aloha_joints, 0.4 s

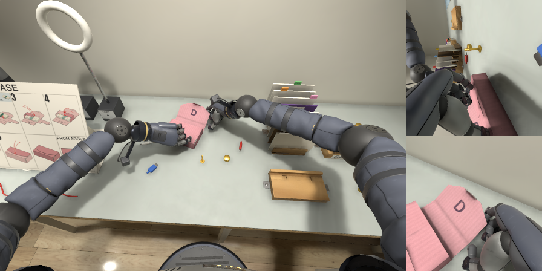R joints 62 27 -85 73 64 -33 54, 627 -31 808, -14 48 -86, 99 13 -9, 14, tips 17 26 106, 18 67 108, 6 44 74, -10 40 66, -21 39 59. L joints 30 38 -46 98 84 -44 -106, 543 79 844, 68 -31 -66, 40 91 -1, 52, tips 12 -1 125, 13 -93 125, 6 -43 73, -10 -41 65, -22 -39 59. Torso joints 707. Base. Camera 123 -2 1410, 59 -2 -81, -3 -100 0
[0.519, 0.670, -0.802, 1.705, 1.462, -0.773, -1.851, 0.54, 0.012, -0.001, 0.125, 0.013, -0.093, 0.125, 0.006, -0.043, 0.073, -0.010, -0.041, 0.065, -0.022, -0.039, 0.059, 1.075, 0.476, -1.482, 1.270, 1.116, -0.576, 0.934, 0.14, 0.017, 0.026, 0.106, 0.018, 0.067, 0.108, 0.006, 0.044, 0.074, -0.010, 0.040, 0.066, -0.021, 0.039, 0.059, 0.707, 0.000, 0.000, 0.000]

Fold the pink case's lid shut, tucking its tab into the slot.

[0.518, 0.667, -0.804, 1.694, 1.464, -0.775, -1.857, 0.55, 0.015, 0.000, 0.125, 0.015, -0.093, 0.125, 0.006, -0.044, 0.072, -0.010, -0.041, 0.064, -0.021, -0.039, 0.059, 1.106, 0.529, -1.487, 1.458, 0.990, -0.660, 1.126, 0.14, 0.017, 0.026, 0.106, 0.018, 0.067, 0.108, 0.006, 0.044, 0.074, -0.010, 0.040, 0.066, -0.021, 0.039, 0.059, 0.708, 0.000, 0.000, 0.000]
